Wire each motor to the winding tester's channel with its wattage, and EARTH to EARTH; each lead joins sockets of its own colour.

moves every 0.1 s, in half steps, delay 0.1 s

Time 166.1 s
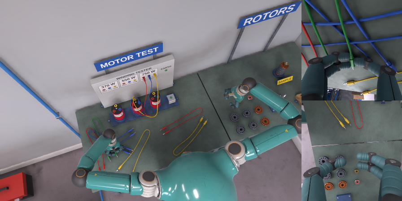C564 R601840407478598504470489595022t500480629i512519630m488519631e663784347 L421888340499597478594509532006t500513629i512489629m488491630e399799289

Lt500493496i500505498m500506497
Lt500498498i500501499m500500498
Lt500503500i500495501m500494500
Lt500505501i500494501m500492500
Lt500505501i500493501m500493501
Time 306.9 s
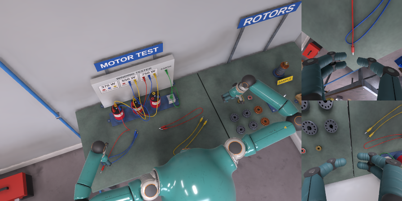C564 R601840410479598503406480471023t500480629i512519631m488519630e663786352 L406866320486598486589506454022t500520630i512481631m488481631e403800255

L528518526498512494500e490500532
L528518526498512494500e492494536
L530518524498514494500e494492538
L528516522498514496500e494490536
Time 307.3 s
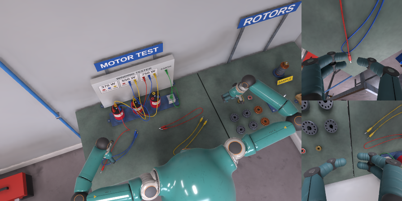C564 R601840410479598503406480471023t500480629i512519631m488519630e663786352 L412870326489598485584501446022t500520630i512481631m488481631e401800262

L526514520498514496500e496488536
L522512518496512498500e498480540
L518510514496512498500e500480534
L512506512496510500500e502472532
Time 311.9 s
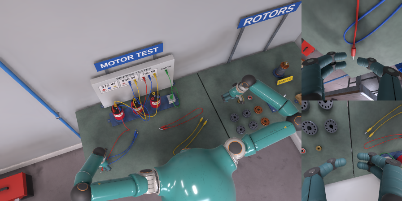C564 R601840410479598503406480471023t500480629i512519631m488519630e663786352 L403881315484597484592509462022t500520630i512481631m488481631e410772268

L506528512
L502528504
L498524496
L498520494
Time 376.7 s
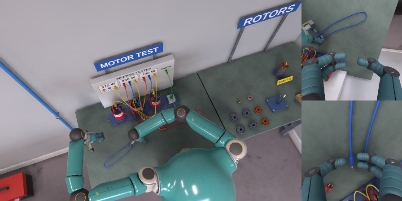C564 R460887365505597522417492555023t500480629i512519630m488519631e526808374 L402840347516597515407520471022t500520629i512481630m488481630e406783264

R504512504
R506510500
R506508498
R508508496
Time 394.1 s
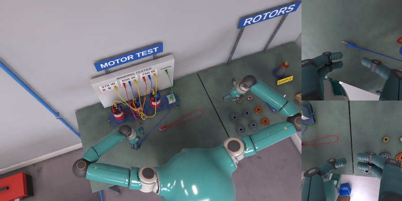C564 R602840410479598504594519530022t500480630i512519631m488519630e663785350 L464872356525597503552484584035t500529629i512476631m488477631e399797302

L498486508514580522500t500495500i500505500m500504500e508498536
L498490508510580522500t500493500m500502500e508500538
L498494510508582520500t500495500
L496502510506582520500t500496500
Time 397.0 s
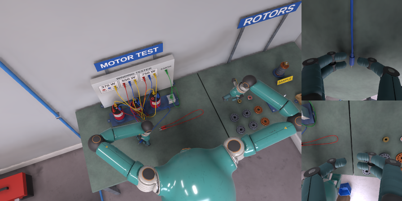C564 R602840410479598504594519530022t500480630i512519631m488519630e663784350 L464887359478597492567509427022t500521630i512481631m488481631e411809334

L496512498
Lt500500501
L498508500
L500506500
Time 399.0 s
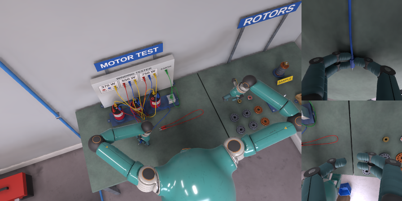C564 R602840410479598504594519530022t500480630i512519631m488519630e663784350 L464888359478597493567509427005t500513629i512491629m488490631e411810334

hold
L500498500t500486491i500510494m500513492
L500492500t500480485i500516490m500519488
L500482500i500515491m500518489
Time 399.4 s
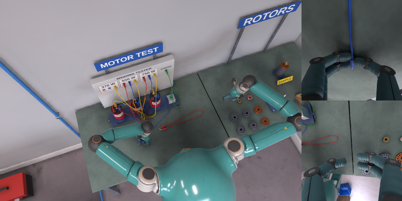C564 R602840410479598504594519530022t500480630i512519631m488519630e663784350 L464888359478597492567509427005t500513629i512492629m488490631e411810334

L500470500t500483488i500512493m500516491
L498458502t500484489i500511494
L496448504
L492434510t500483489
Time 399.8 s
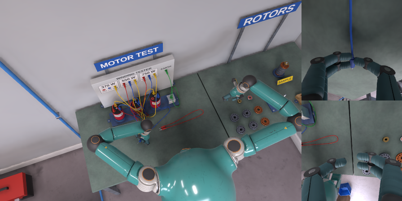C564 R602840410479598504594519530022t500480630i512519631m488519630e663784350 L464880359478597493567509427004t500513630i512492629m488491631e411806333

L488420516
L484404520
L482394520500496498500e496444478
L482396514506474496500e494442466
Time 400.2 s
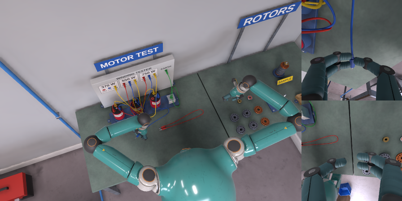C564 R602840410479598504594519530022t500480630i512519631m488519630e663784350 L461861363479597493568509427004t500512630i512492630m488491631e409797330

L484404508514450492500t500483488i500512493
L484416506520434490500
L486424506520426488500
L486430508518424484500
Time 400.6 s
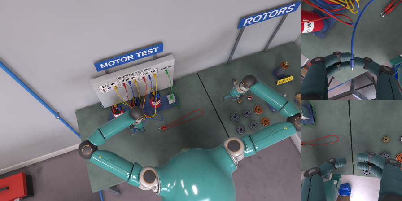C564 R602840410479598504593519530022t500480630i512519631m488519630e663785350 L457839365489599498594510467004t500512630i512492630m488490631e407785318

L488432508516422482500
L488436508512420482500e494478460
L488438508510420482500e494478460
L488438510508422480500
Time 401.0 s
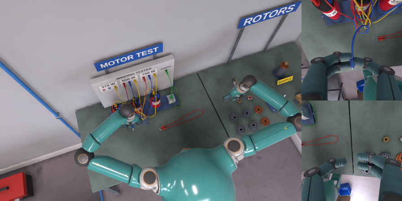C564 R602840410479598504594519530022t500480630i512519631m488519630e663785350 L455827367500600505598499519004t500512630i512492630m488490631e405782310

L486440510506422478500
L484442510504422476500t500482487i500513492m500517490
L484444512502420474500
L484446516498420472500
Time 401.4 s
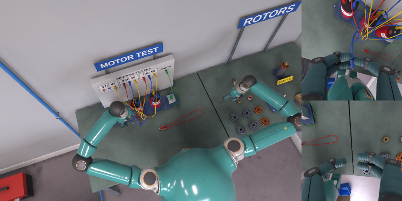C564 R602840410479598504594519530022t500480630i512519631m488519630e663784350 L453813369512598513570482570004t500512630i512492630m488491631e404779304

L482450520496422472500
L476454526494424470500t500480485i500514491m500519488
L472460532492424468500t500478483i500516490m500520487e502492494
L470474538488426468500t500477482i500517489m500521486e502494498
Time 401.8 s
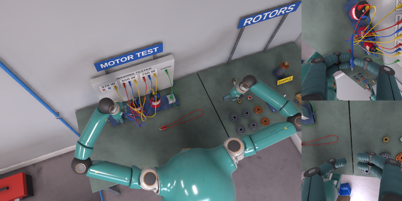C564 R602840410479598504594519530022t500480630i512519631m488519630e663784350 L448803374524595520514476596004t500512630i512492630m488491631e404779301

L468486544486426466500
L466506546484426464500
L466520546482428464500
L468530544480430464500
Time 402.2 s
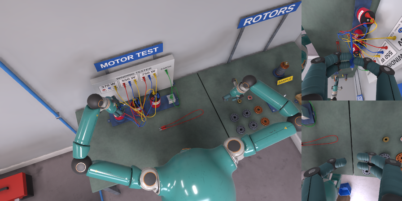C564 R602840410479598504594519530022t500480630i512519631m488519630e663785350 L440802385537589527450494586004t500512630i512492630m488490632e404779301

L472538542478432462500
L472542540474432460500
L470544542472434458500
L472546544472436458500e498512510
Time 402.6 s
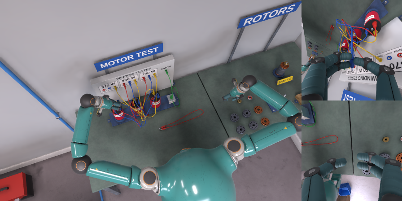C564 R602840410479598504594519530022t500480630i512519631m488519630e663785350 L435809393546583532420524555004t500512630i512492630m488490632e403782302

L470546544470438458500e500510514
L470546548468440456500
L469550552468444458500
L471546552472456466500
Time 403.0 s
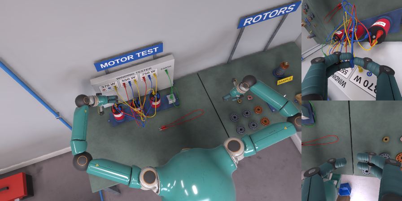C564 R602840410479598504594519530022t500480630i512519631m488519630e663785350 L428821405557573538421561501004t500512630i512492630m488490632e403787308

L475540550480468474500t500478483i500516490m500521487
L486528538490484486500t500481486i500513492m500518489
L492518524t500483487m500517490
L496508514500500500500
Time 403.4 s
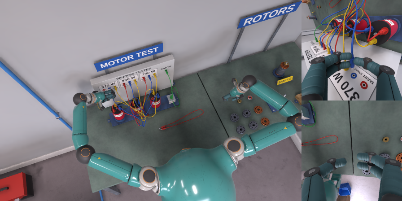C564 R602840410479598504594519530022t500480630i512519631m488519630e663785350 L424827413560569540430570483004t500512630i512492630m488491632e405790316

L498504508
L498502504
hold
hold
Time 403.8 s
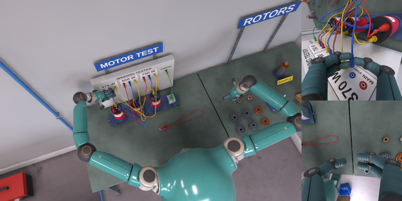C564 R602840410479598504594519530022t500480630i512519631m488519630e663785350 L424828414560569540430570483004t500512630i512492630m488491632e405791318

hold
L496500508
L492500516498500500500
L492500520
L494498518
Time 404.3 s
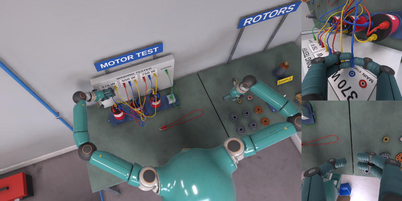C564 R602840410479598504594519530022t500480630i512519631m488519630e663785350 L423828416560570539430570483004t500512630i512492630m488491632e406791320

L494498516500502500500
L494500512
L496502512500500500500
L496500512
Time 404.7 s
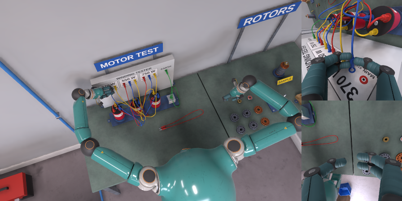C564 R602840410479598504594519530022t500480630i512519631m488519630e663785350 L421828420560570539430570483004t500512630i512492630m488491632e408792326

L496500512
L496500514t500480485i500514491m500519488
Lt500479484i500516490m500520487
Lt500477481i500517488m500522485
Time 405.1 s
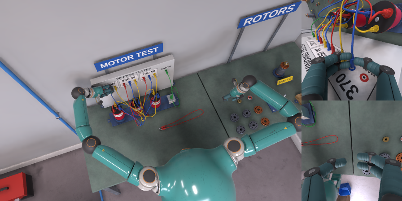C564 R602840410479598504594519530022t500480630i512519631m488519630e663785350 L421828421560570538430570483004t500512630i512492630m488490632e410793328

hold
hold
L496500512
L494500518
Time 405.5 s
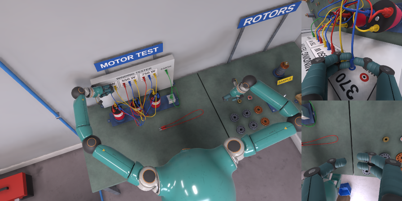C564 R602840410479598504594519530022t500480630i512519631m488519630e663785350 L421827422560570538430570483004t500512630i512492630m488490632e410793328

L494500520
L494500518
hold
hold
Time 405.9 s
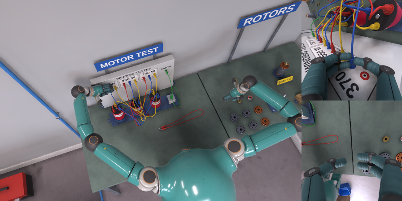C564 R603839410479598504593519530022t500480630i512519631m488519630e663785350 L420827423561570538430570483003t500512630i512492630m488491632e412793332

hold
L496500510
L498500502
L500500500
L500500498
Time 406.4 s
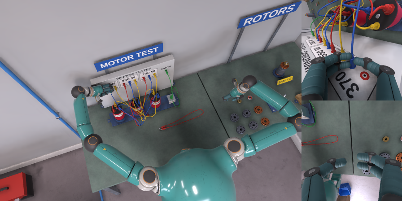C564 R602840410479598504594519530022t500480630i512519631m488519630e663785350 L420827423560570539430570483003t500512630i512492630m488491632e411793330

L500500498
Lt500478482i500516489m500521486
Lt500481486i500514492m500518489
Li500513492
Lt500480484i500515490m500520487
Lt500478482i500517489m500521486
R502500500 Lt500477482
R508500502 Lt500483487i500511492m500515490
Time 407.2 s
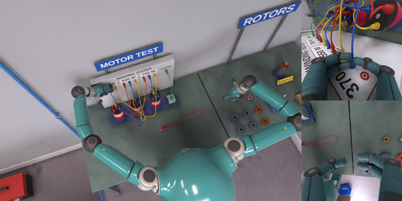C564 R602840410479598504594519530022t500480630i512519631m488519630e663785350 L420827423560570539430570483003t500512630i512493630m488491632e410793329

R518500506 L500500500t500495495i500500498m500503496
R532500510498500502500 L498498496t500504499i500493500m500495498
R544500514 L494494492t500502500i500496501m500497499
R546502514 L490484484t500509500i500489501m500490500
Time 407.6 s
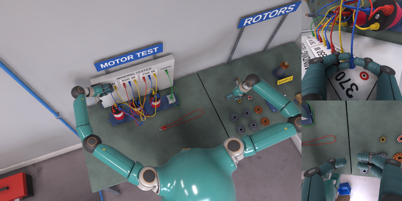C564 R608840412478597503593520530022t500480630i512519631m488519630e663784349 L420827422560570539430570483008t500513629i512489630m488488630e410793329

R540502512 L486478476t500507500i500492500m500493500
R528500508 L484472464502502502500t500505500i500495500m500495500
R518500504 L488468452504508506500t500501500
R508500502 L520470452514522516500
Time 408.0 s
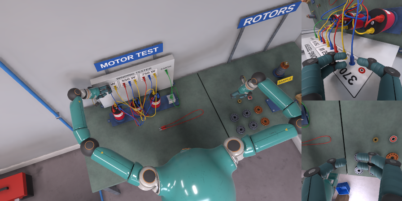C564 R615840414478597503593520530022t500480630i512519631m488519630e664784347 L417822416560570539429569485022t500520629i512481631m488481630e408791324

L558476459526536528500
L584484469532546536500
L596490477534552538500e496480470
L598492483534556540500e502480486
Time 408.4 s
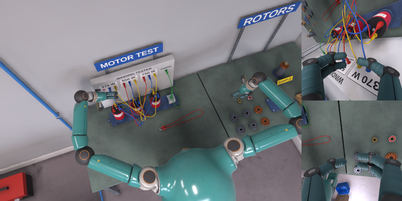C564 R616840415478598503593520530022t500480630i512519631m488519630e664784347 L430818408554576537416551519022t500520629i512481631m488481630e404787313

L596492483534558540500e506480500
L594494483532560540500
L592494485530562540500
L590496485528564538500
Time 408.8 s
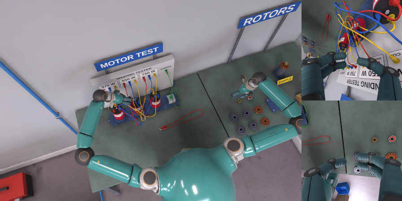C564 R616840415478598503593520530022t500480630i512519631m488519630e664784347 L451816404545582534424515564022t500520629i512481631m488481630e405782312

L588498485526564538500
L586502487524566538500
L584504489522568538500
L584508489522570536500
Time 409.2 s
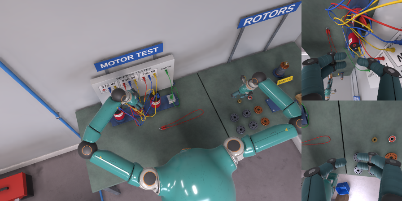C564 R616840415478598503593520530022t500480630i512519631m488519630e664784347 L470816401536588530465483592022t500520629i512481631m488481630e409780319

L584512491520570536500e535482550
L582516491518570536500
R502500500 L582520491514572536500
L580524493512572534500
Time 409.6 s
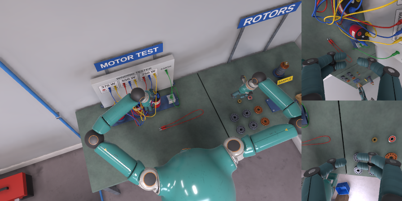C564 R616840415478598503593520530022t500480630i512519631m488519630e664784347 L490820398524594525531468590022t500520629i512481631m488481630e420776334

L578526495510574532500
L578530497510574530500
L578534497508574530500e567496557
L576538497504576530500
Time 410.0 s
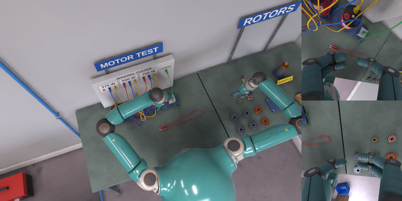C564 R616840415478598503593520530022t500480630i512519631m488519630e664784347 L505826397515596522575474561022t500520629i512481631m488481630e429776345

L574540497502576530500
L572546501500576528500
L572548501500576526500
L572550501498576526500
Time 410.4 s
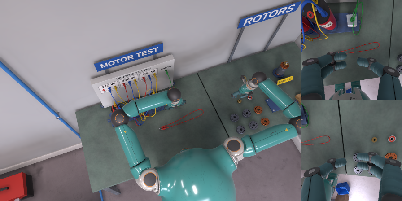C564 R616840415478598503593520530022t500480630i512519631m488519630e664784347 L520835397504599516599494509022t500520629i512481631m488481630e446777357

L574550501494576526500
L574552501492576524500
L576554499490576522500e598526523
L578556501488576520500
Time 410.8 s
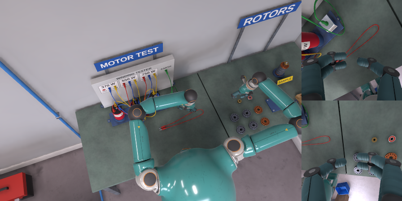C564 R616840415478598503593520530022t500480630i512519631m488519630e664784347 L536847397493599511588511454022t500520629i512481631m488481630e466783365

L580556501486574520500
L580560501486572518500
L578564501484570516500
L562566499484560514500
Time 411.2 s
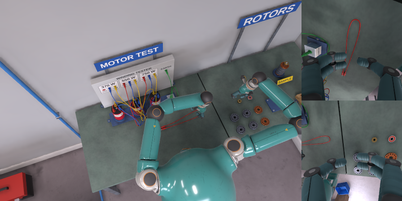C564 R616840415478598503593520530022t500480630i512519631m488519630e664784347 L553859397483598506548514413022t500520629i512481631m488481630e490792368

L542564498488548510500
L522554500494528506500
L508538502498510502500
L502520502
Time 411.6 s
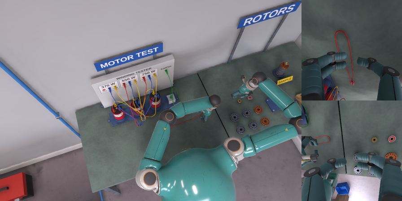C564 R616840415478598503593520530022t500480630i512519631m488519630e664784347 L561873397478597504520508402022t500520629i512481631m488481630e506803365

hold
hold
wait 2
B500502500
B500507500
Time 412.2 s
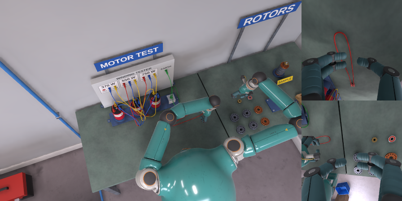C564 R616840415478598503593520530022t500480630i512519631m488519630e664784346 L561873397478597504520509402022t500520629i512481631m488481630e506803365

B500512500
B500517500
B500521500
B500525501
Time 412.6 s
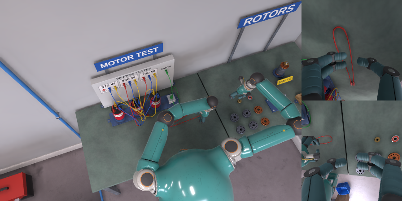C564 R611840413478597503593520530022t500480630i512519631m488519630e657784344 L556873395478597504520509402022t500520629i512481631m488481630e500803363

B500528501
B500531500
B500534500
B500536501
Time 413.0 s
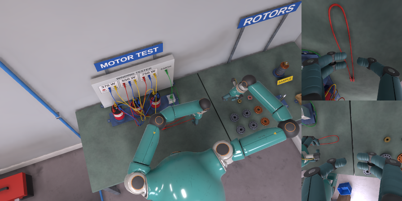C564 R598840409478598503593520530022t500480630i512519631m488519630e644784340 L544873391478597504520509402022t500520629i512481631m488481630e487803359

B500537501
B500537500
B500537500
B500536501
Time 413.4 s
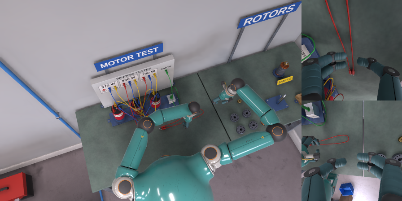C564 R583840404478598503593520530022t500480630i512519631m488519630e629784336 L528873386478597504521509403022t500520629i512481631m488481630e471803354

B500534501
B500532500
B500529500
B500526500
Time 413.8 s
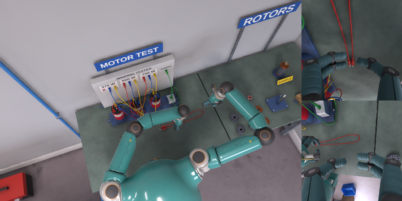C564 R570840400478598503593520530022t500480630i512519631m488519630e618784333 L515873382478597504521509403022t500520629i512481631m488481630e460803350

B500523501
L502500500 B500519501
B500514500
B500509500
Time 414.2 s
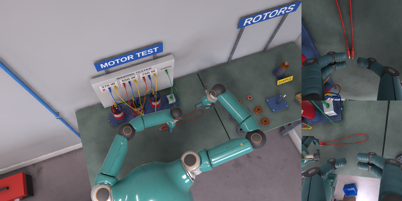C564 R560840397478598503593520530022t500480630i512519631m488519630e608784330 L505873379478597504521509403022t500520629i512481631m488481630e450803347

B500504500
hold
hold
hold
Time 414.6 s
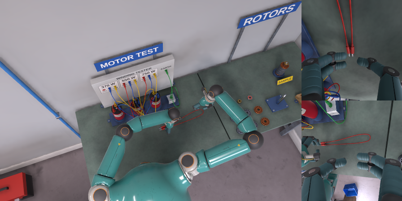C564 R558840397478598503593520530022t500480630i512519631m488519630e606784329 L503873378478597504521509403022t500520629i512481631m488481630e448803346

hold
L500506500500498500500
L502516500500496500500
L504526500500492500500
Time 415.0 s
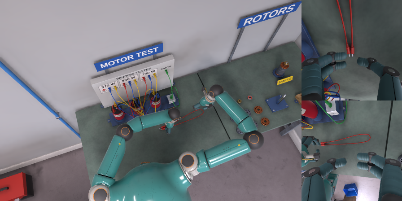C564 R558840397478598503593520530022t500480630i512519631m488519630e606784329 L503874378478597504521509403022t500520629i512481631m488481630e449804346

L506534500500490500500
L506538500500490500500
L504538500500492500500
L502528500
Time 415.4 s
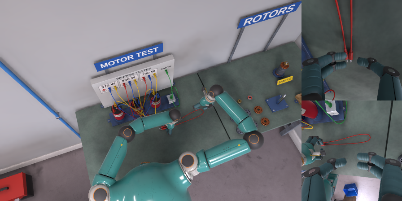C564 R558840397478598503593520530022t500480630i512519631m488519630e606784329 L504881378478597502528508404022t500520629i512481631m488481630e451808346

L502520500500498500500
L500514500
L500510500
L500506496
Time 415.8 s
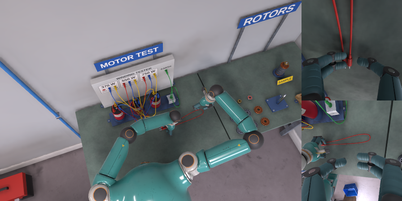C564 R558840397478598503593520530022t500480630i512519631m488519630e606784329 L505886378478597502530509405022t500520629i512481631m488481630e452811345

L502504494
L502502492
L504504490
L504506488
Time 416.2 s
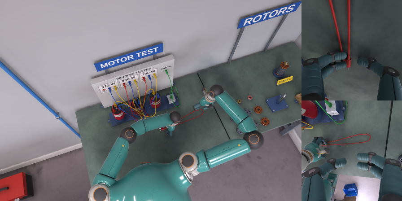C564 R558840397478598503593520530022t500480630i512519631m488519630e606784329 L505886377478597502530509405022t500520629i512481631m488481630e452812345

L504506486
L504506484m500500502
L506508484
L506508484
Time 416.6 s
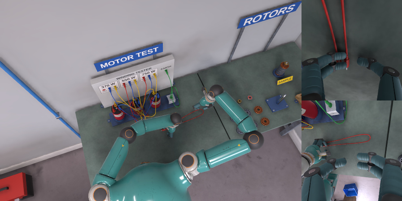C564 R558840397478598503593520530022t500480630i512519631m488519630e606784329 L506887375477597502530509405022t500520629i512480631m488483628e452811345

L506510482m500496504
L504510482i500503499m500495505
L506508482
L506508482i500506498m500494506
